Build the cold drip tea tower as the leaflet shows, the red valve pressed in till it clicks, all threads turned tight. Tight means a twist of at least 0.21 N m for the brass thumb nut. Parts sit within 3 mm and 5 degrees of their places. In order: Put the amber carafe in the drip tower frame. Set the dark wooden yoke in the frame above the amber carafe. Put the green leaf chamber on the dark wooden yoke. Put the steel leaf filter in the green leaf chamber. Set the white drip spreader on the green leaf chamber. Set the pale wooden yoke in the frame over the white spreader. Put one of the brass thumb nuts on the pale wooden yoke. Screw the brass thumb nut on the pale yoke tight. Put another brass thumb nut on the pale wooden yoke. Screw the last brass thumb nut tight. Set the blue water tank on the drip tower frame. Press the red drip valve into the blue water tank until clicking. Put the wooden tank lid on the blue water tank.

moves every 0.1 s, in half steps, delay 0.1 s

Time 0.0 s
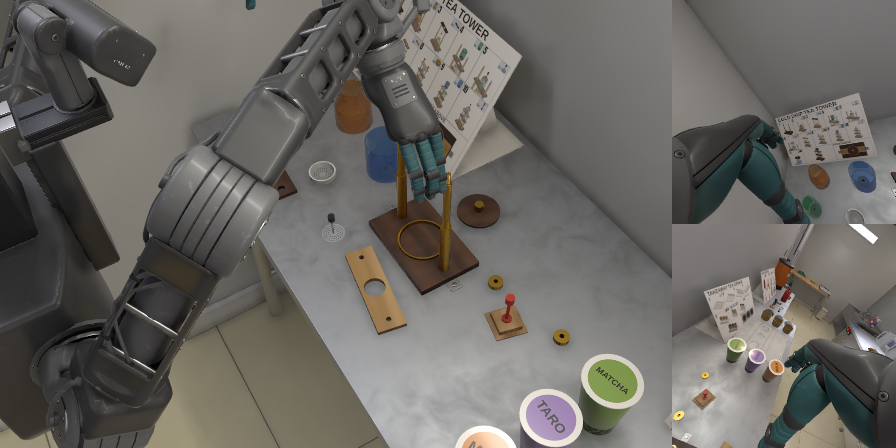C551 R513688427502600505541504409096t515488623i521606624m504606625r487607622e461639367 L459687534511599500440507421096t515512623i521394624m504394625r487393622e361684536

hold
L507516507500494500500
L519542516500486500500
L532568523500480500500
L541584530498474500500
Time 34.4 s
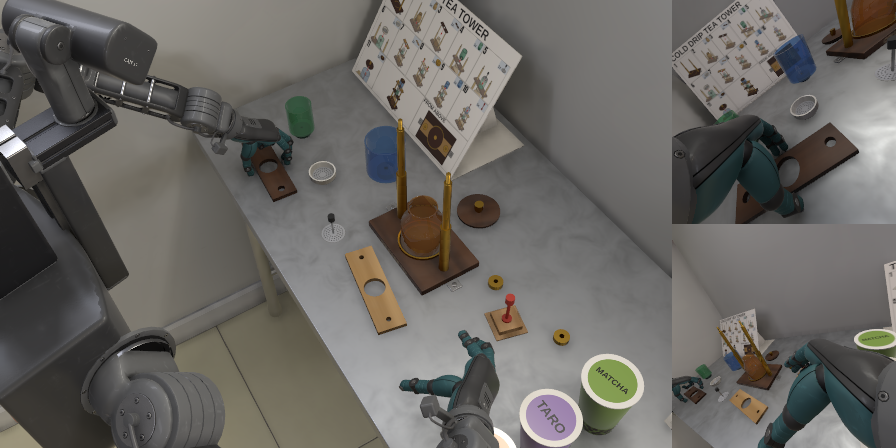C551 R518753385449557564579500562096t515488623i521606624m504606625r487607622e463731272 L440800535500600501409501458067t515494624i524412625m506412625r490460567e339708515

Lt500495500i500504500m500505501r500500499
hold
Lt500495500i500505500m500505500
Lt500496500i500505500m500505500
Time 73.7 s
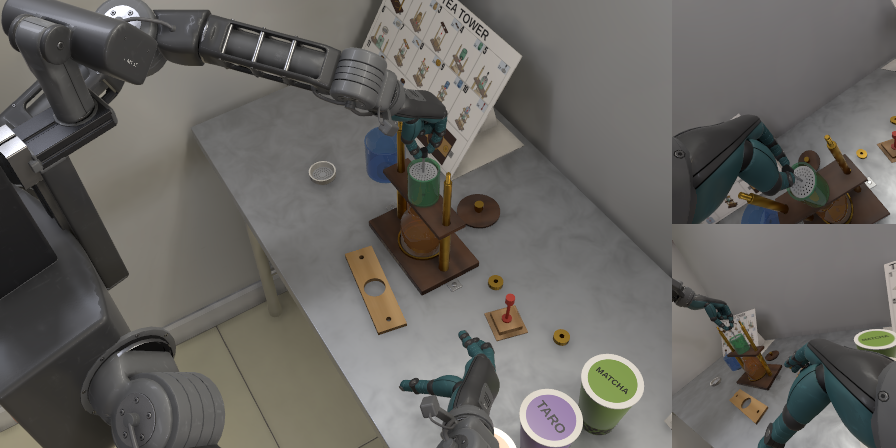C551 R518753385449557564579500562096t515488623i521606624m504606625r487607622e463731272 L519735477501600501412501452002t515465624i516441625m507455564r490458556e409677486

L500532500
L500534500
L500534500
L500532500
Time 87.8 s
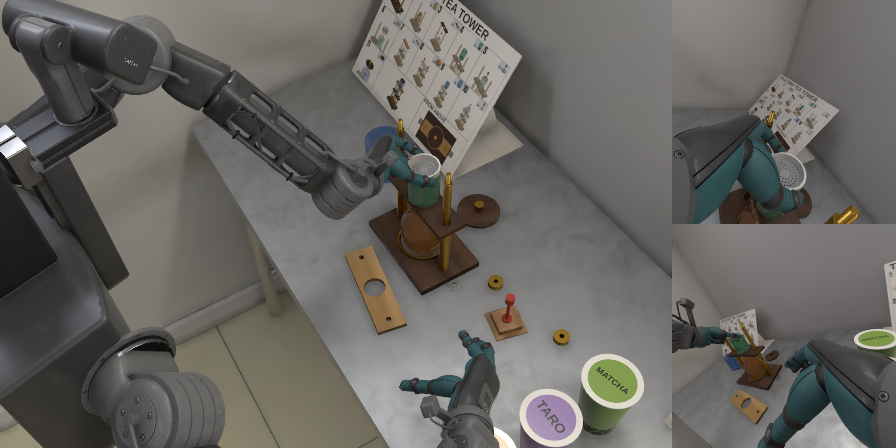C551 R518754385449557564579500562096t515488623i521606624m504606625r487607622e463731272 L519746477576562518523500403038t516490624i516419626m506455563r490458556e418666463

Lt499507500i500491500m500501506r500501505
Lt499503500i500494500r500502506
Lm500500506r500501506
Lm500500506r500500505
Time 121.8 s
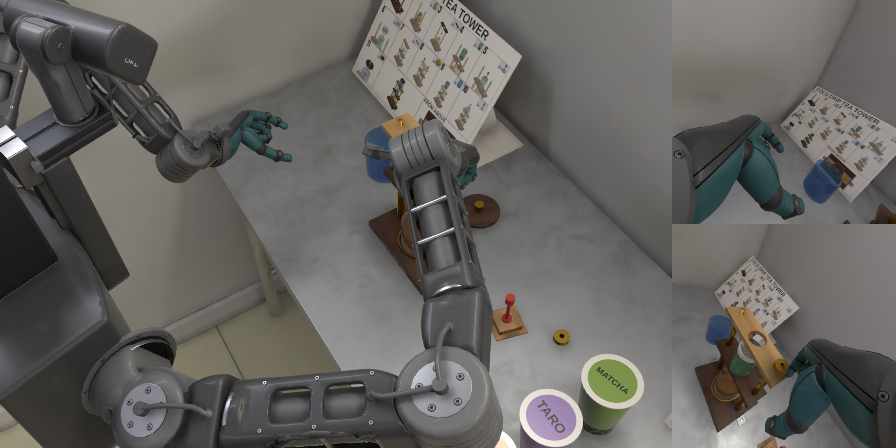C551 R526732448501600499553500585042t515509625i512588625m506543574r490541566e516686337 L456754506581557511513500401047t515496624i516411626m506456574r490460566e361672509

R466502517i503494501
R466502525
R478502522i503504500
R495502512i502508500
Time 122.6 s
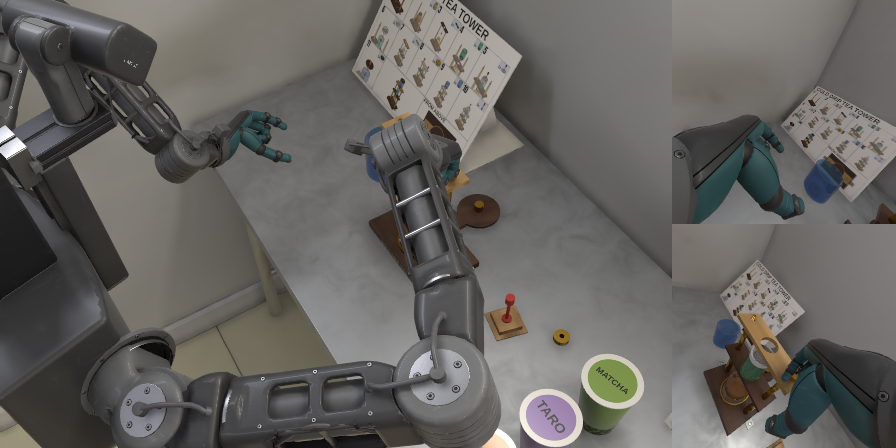C551 R520732451500600499552500585037t515509625i517579625m506543574r490541566e516685340 L456754506581557511513500401047t515496624i516411626m506456574r490460566e361672509

R503500512i498512500e499492512
R505500514i498512500
R507500513i497511499
R511500511i497509499
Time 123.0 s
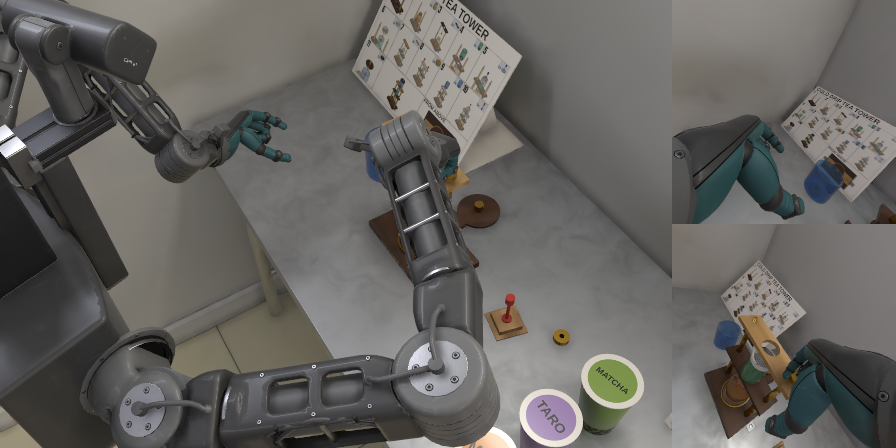C551 R520733453500600499552501585040t515509625i517585626m506543574r490541566e516684341 L455754506581557511513500401047t515496624i516411626m506456574r490460566e361672509

R513500509
R515498507i498504499
R515500507i498500499
R514500505i498498499
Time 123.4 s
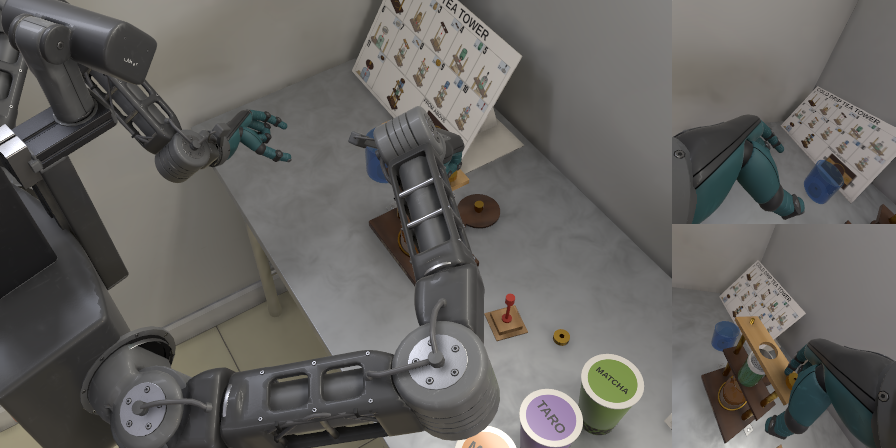C551 R522733455500600499552501586044t515509625i515591625m506543574r490541566e516684343 L456754506581557511513500401047t515496624i516411626m506456574r490460566e361672509

R514500501i498497500
R512500499i499495500
R512500497i499494501
R514500495i500494501
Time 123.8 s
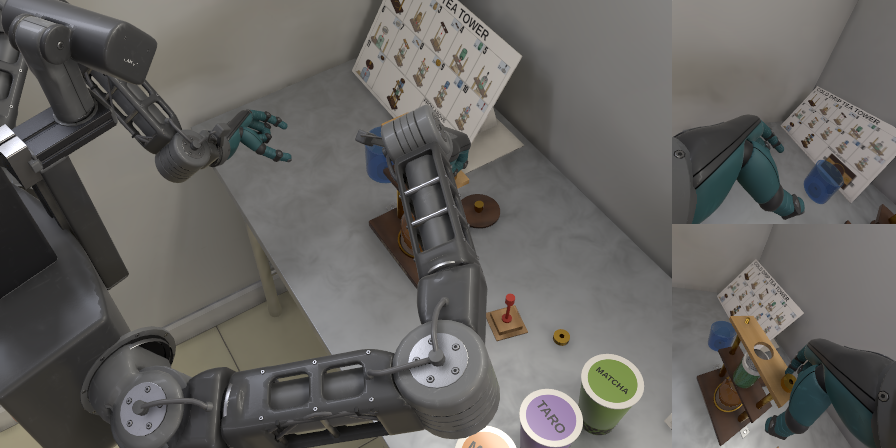C551 R524733455500600499552500585043t515509625i514590625m506543574r490541566e516684343 L456754506581557511513500401047t515496624i516411626m506456574r490460566e361672509

R515500493i500493501
R511500491i500493500
R509502489i500492500
R507502489i500491500
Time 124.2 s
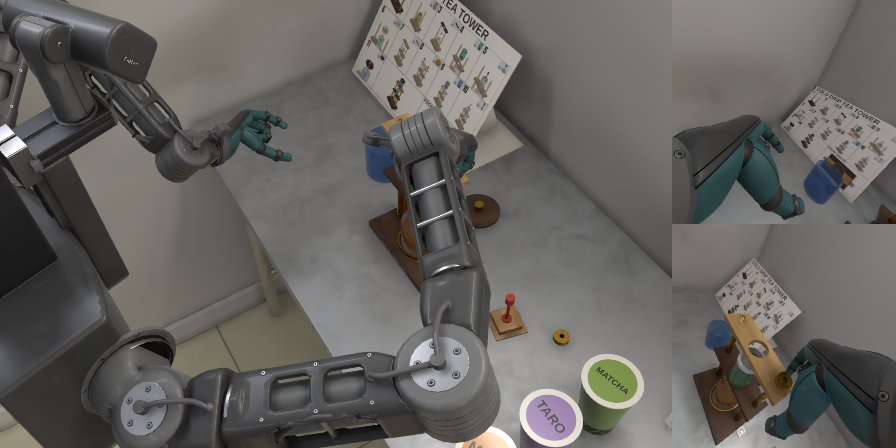C551 R526732454500600499552500585042t515509625i514589625m506543574r490541566e516685342 L456754506581557511513500401047t515496624i516411626m506456574r490460566e361672509

R505500488i500491500
R503500488i501490500
R499500486
R497500486i501491500
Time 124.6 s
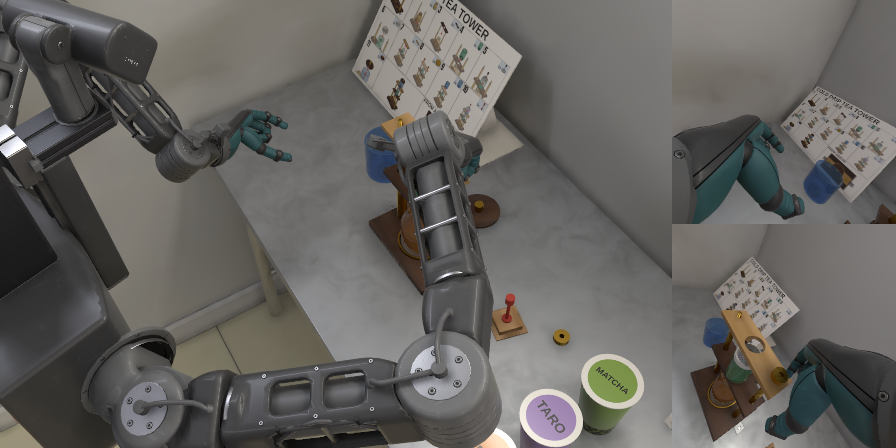C551 R528733452501600499553500585041t515509625i514586625m506543574r490541566e516685340 L456754506581557511513500401047t515496624i516411626m506456574r490460566e361672509

R495500488i501491500
R493502489i502492500
R491502491i502494500
R489500493i502496500
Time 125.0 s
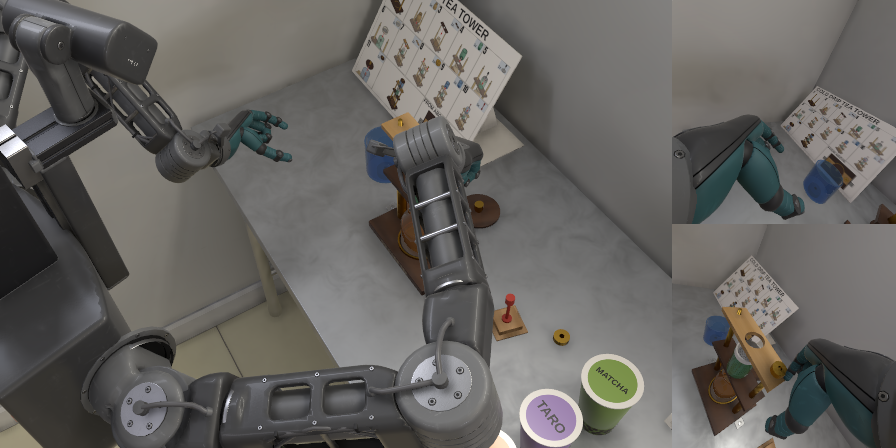C551 R528733449501600499553500585038t515509625i514580625m506543574r490541566e516685338 L456754506581557511513500401047t515496624i516411626m506456574r490460566e361672509

R486500495i502498500
R484500497i502500500
R484500501
R484500505i502502501
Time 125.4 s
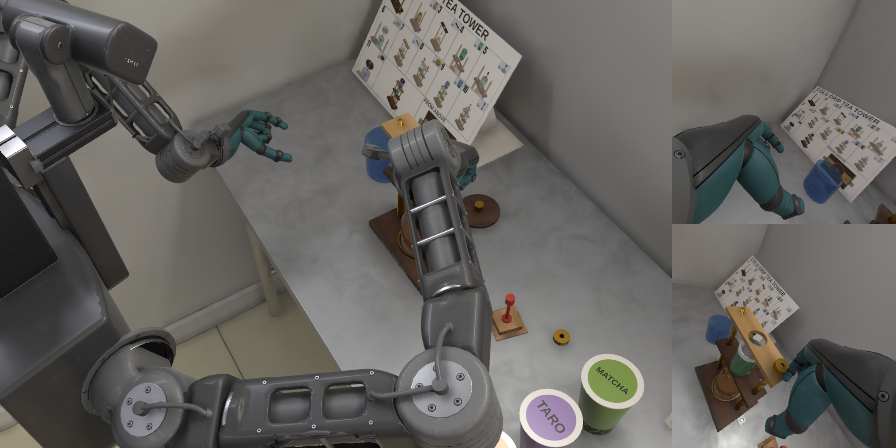C551 R526733448501600499553500585037t515509625i515579625m506543574r490541566e516685336 L456754506581557511513500401047t515496624i516411626m506456574r490460566e361672509

R481502506i502503501
R481502508i502505501
R483502509i502507500
R485502513i501509500
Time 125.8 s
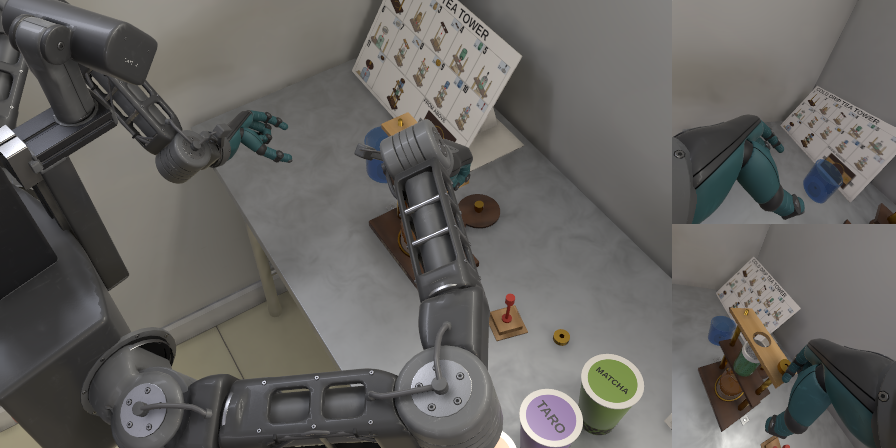C551 R523732448501600499553500585036t515509625i516576626m506543574r490541566e516685337 L456754506581557511513500401047t515496624i516411626m506456574r490460566e361672509

R487502515i501511500
R489502515i501514500
R491502515i501516500
R495502516i500517500
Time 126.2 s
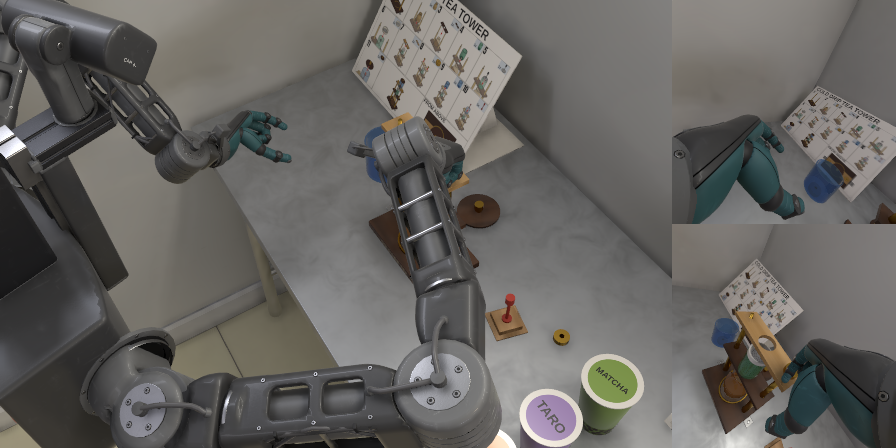C551 R520733450500600499552500585036t515509625i517577625m506543574r490541566e516685339 L456754506581557511513500401047t515496624i516411626m506456574r490460566e361672509

R499502514i499517499
R503500514i498516499
R507498515
R509498511i498508499
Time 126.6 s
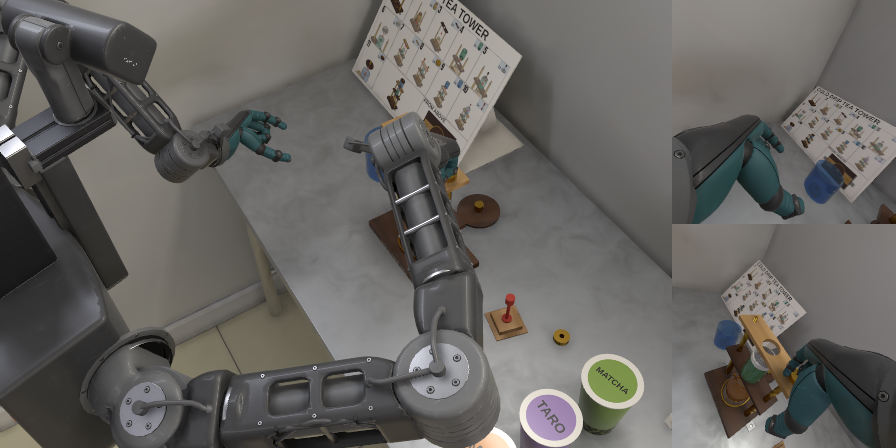C551 R520733453500600499552501585042t515509625i517590626m506543574r490541566e516685341 L455754506581557511513500401047t515496624i516411626m506456574r490460566e361672509

R509498509i497504499
R511500507i497499499e497492506
R509500507i498496500
R509500507i499494500
